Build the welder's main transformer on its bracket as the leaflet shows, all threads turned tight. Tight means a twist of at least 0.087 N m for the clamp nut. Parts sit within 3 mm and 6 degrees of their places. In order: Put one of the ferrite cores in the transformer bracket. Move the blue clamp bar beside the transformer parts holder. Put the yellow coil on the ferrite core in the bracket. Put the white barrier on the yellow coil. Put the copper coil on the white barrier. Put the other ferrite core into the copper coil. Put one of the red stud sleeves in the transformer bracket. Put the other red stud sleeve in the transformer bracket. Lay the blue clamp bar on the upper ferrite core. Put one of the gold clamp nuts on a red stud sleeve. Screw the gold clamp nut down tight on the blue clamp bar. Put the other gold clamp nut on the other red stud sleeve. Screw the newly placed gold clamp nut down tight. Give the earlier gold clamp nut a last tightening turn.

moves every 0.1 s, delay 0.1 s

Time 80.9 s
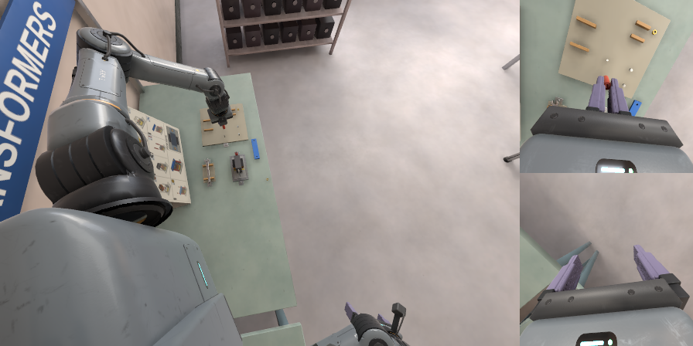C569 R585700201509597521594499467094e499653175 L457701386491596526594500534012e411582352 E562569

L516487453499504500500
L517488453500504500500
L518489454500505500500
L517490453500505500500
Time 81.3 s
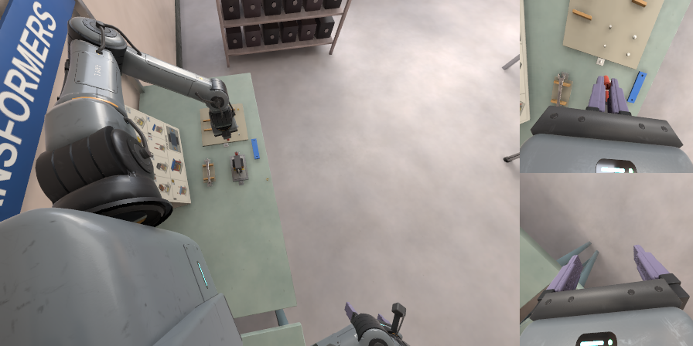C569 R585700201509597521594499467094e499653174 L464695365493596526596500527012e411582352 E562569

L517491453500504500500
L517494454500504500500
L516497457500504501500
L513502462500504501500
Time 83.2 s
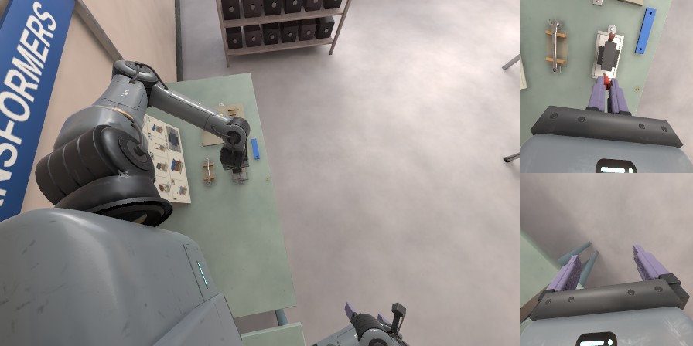C569 R585700201509597521594499467094e499653175 L476698333495597526599500517012e419602349 E562569

L500504500
L500504499
L500503499
L500502500
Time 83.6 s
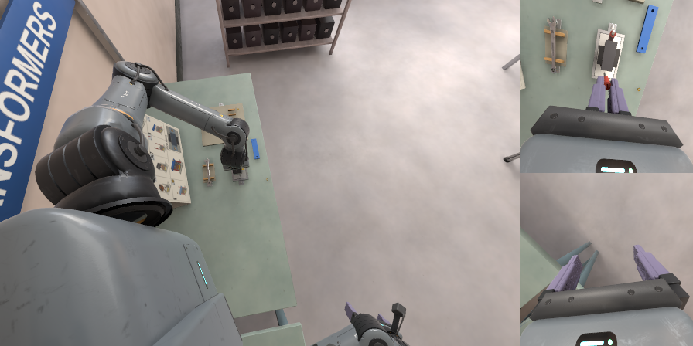C569 R585700201509597521594499467094e499653175 L476700333495597526599500517012e419603348 E562569

L500502500
L500502500
hold
hold
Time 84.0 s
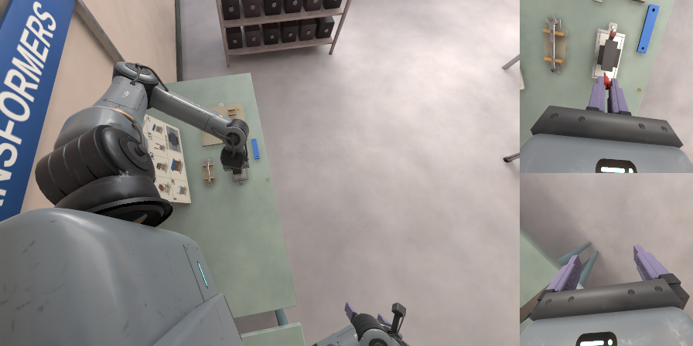C569 R585700201509597521594499467094e499653175 L476700333495597525599500517012e419603348 E562569

hold
L500504500
L500511500
L500520500
L500527500
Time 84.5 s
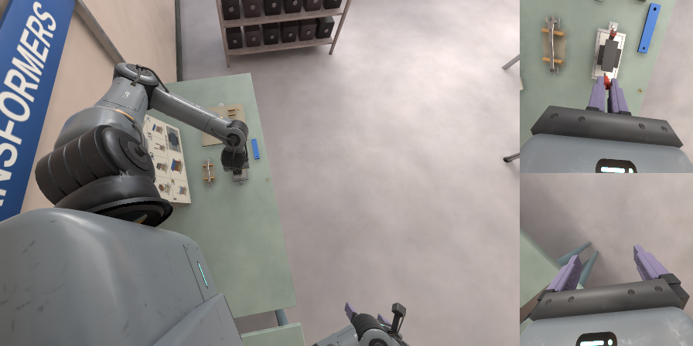C569 R585700201509597521594499467094e499653175 L476704333495597525599500517012e419605347 E562569

L500530500
L500528500
L500521500
L500513500
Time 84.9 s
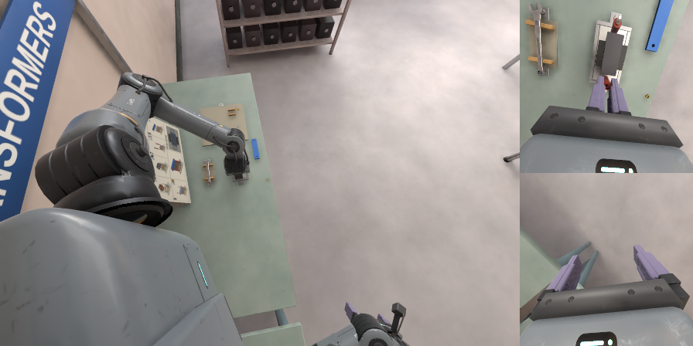C569 R585700201509597521594499467094e499653175 L476716333495597525599500517012e419610345 E562569

L499506500
hold
L500500500
hold
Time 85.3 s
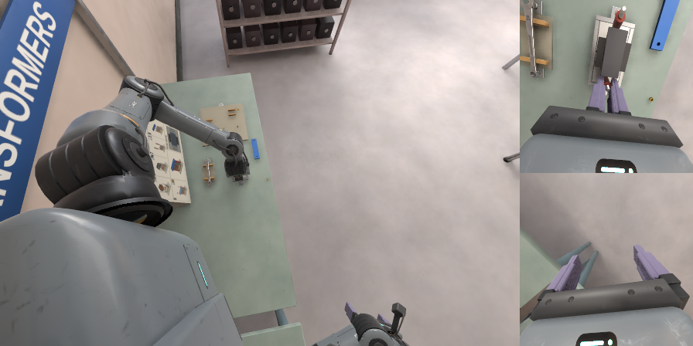C569 R585700201509597521594499467094e499653175 L476719333495597526599500517012e419611344 E562569

L500500500500500500512
hold
hold
hold
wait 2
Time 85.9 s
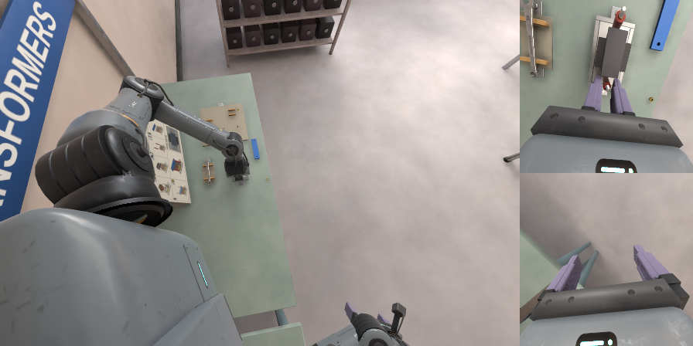C569 R585700201509597521594499467094e499653175 L476719333495597526599500517024e419611344 E562569

L500499500
L500494500
L501487501
L502477502
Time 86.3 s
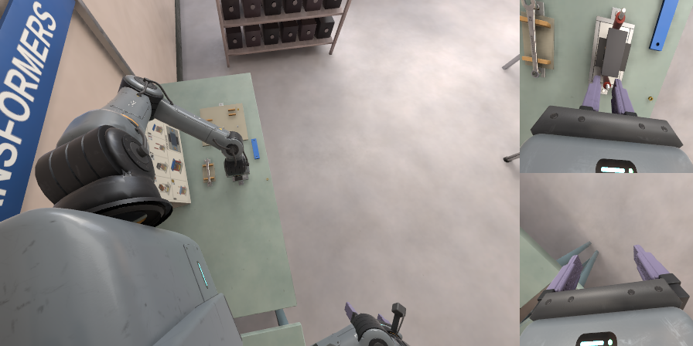C569 R585700201509597521594499467094e499653175 L476716333496597526599500517024e419609345 E562569

L503470506501500501500
L506473516502500501500
L512481528503500501524
L516493537505500501500
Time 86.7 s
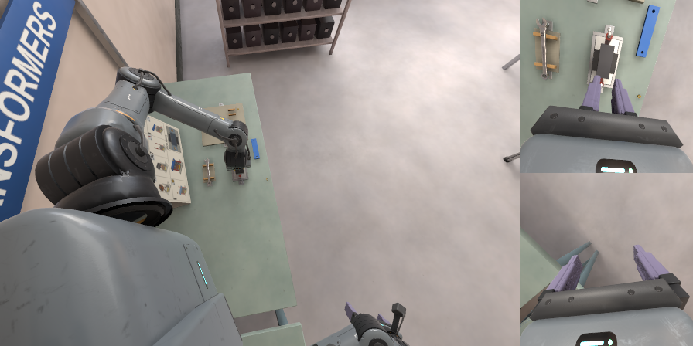C569 R585700201509597521594499467094e499653175 L479705340495596528599500517024e420605348 E562569

L519504543506500501500
L519512544506500501500
L519516543506500501500
L518519540506500501500
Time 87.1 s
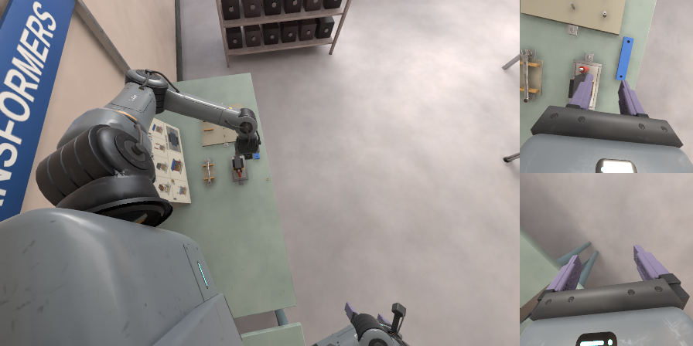C569 R585700201509597521594499467094e499653175 L487709360493593537599501517048e426609347 E562569

L516520537505501500500
L513523530504501500500
L509524523504500500500
L505521512
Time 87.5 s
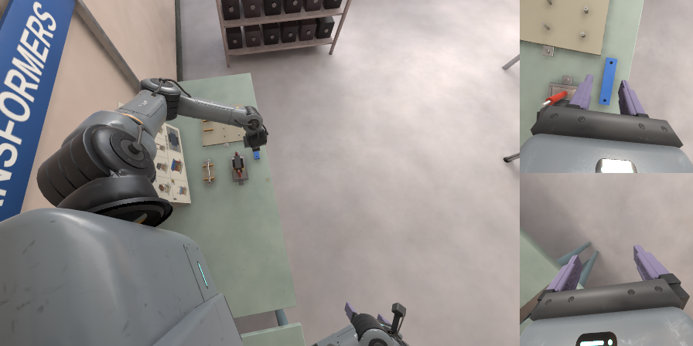C569 R585700201509597521594499467094e499653175 L493719373492590542599501517048e432614345 E562569

L502515503
L500508500
hold
hold
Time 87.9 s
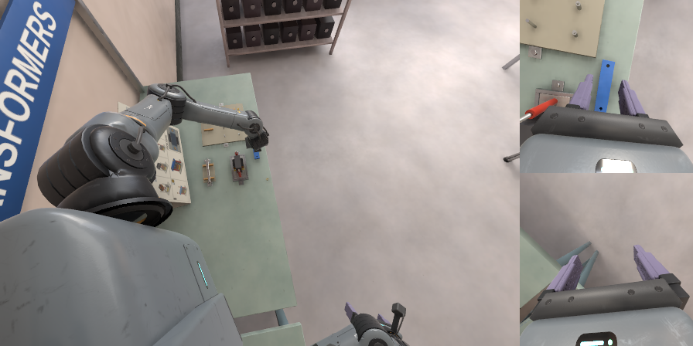C569 R585700201509597521594499467094e499653175 L493723374493590543599500517048e434616345 E562569

hold
hold
L500504500
L500508500
L500514499
